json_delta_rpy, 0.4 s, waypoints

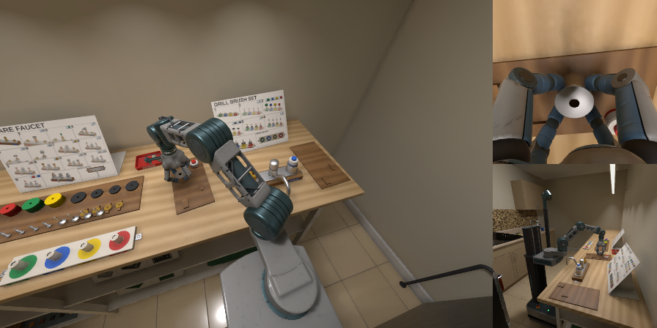R 605 304 45, 1 0 -100, 72 -70 1, 45, tips 0 -33 157, 32 0 157, 0 31 157, -32 0 158. Base. Head -16 47. Camera 17 141 684, 65 -19 -73, -28 -96 0

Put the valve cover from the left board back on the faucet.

{"arm": {"position": {"x": 0.0, "y": 0.2, "z": 14.5}, "grip": 0.18, "thumb": {"thumb_x": 0.0, "thumb_y": 24.9, "thumb_z": -12.0}, "index": {"index_x": -38.5, "index_y": 0.0, "index_z": -21.7}, "middle": {"middle_x": 0.0, "middle_y": -37.4, "middle_z": -21.7}, "ring": {"ring_x": 38.4, "ring_y": 0.0, "ring_z": -21.8}}, "head": {"pan": 0.1, "tilt": -0.1}}
